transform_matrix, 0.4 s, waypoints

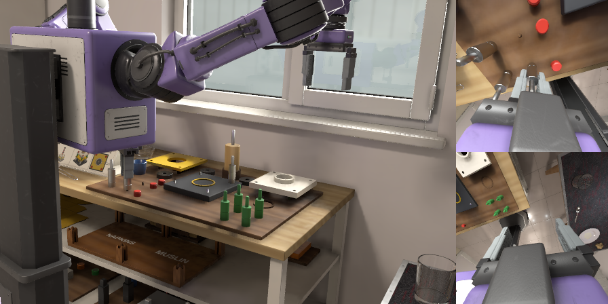R 451 -400 419, 0 0 -100, 0 -100 0, 94. L 337 225 72, 0 0 -100, -35 -94 0, 24. Base. Camera -537 -947 515, 74 63 -24, 66 -75 4
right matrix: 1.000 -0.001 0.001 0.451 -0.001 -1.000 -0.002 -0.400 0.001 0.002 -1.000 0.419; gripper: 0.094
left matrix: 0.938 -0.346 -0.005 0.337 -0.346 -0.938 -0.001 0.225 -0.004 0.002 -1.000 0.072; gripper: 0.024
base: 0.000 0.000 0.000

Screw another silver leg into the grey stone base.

right matrix: 1.000 -0.001 0.002 0.450 -0.001 -1.000 -0.002 -0.400 0.002 0.002 -1.000 0.419
left matrix: 0.988 0.153 -0.004 0.381 0.153 -0.988 0.004 0.212 -0.004 -0.005 -1.000 0.111; gripper: 0.001
